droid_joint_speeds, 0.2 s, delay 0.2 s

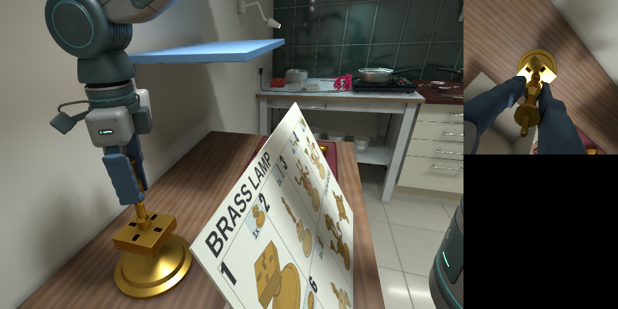R joints -28 51 64 0 64 165, 649 331 177, 0 0 -100, 69 -73 0, 27. Torso joints 253. Base. Camera 300 524 412, 53 -72 -45, -82 -57 -5

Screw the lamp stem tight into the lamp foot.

[0.00, 0.02, -0.05, 0.00, 0.03, -0.16, 0.56, 0.000, 0.000, 0.000, 0.00]
